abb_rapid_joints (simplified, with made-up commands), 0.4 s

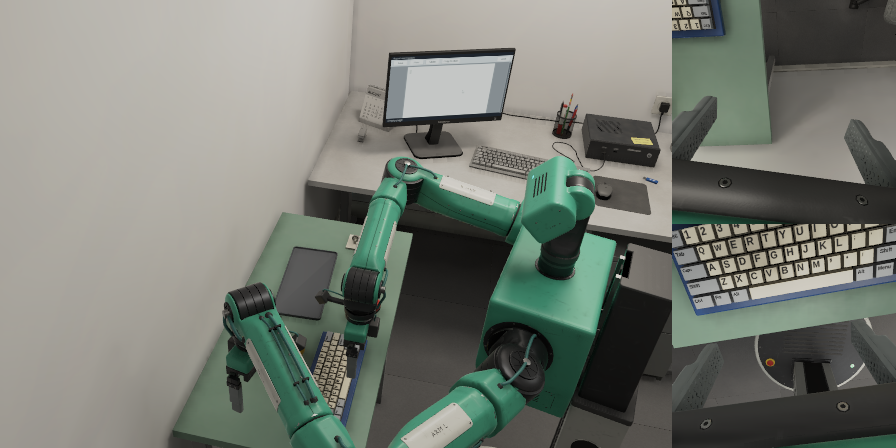R joints 99 -3 -95 99 -81 82 88, 414 158 150, -1 1 -100, 22 -97 -1, 110. L joints 111 70 -94 105 101 -104 36, 520 430 273, 0 0 -100, 0 100 0, 110. Torso joints 579. Base. Camera 34 1175 1317, 32 -74 -59, -90 -43 4
T_ROB_R: MoveAbsJ [99.5,-2.9,-95.3,99.3,-81.5,82.4,88.4], v10, fine, tool0;
T_ROB_R: g_MoveTo 110.0;
T_ROB_L: MoveAbsJ [111.2,70.5,-94.0,104.8,101.2,-103.7,35.5], v10, fine, tool0;
T_ROB_L: g_MoveTo 110.0;
Set_torso [579.1];
Set_base [0.0,0.0,0.0];

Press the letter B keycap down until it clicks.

T_ROB_R: MoveAbsJ [101.6,-3.1,-92.7,101.2,-79.0,84.1,90.6], v100, fine, tool0;
Set_base [-0.1,-0.1,0.0];
